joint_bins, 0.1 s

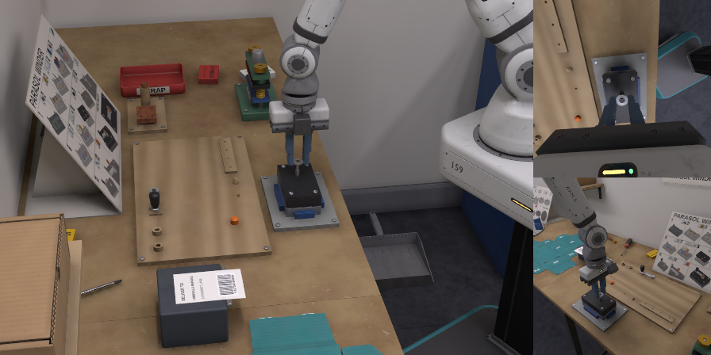R joints 44 33 126 0 22 -105, 361 -289 88, -1 0 -100, -88 48 1, 20. Torso joints 525. Base. Camera 1316 889 1020, -50 -67 -54, -80 60 0

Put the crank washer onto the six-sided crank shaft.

128 129 128 128 127 128 38 128 128 128 128
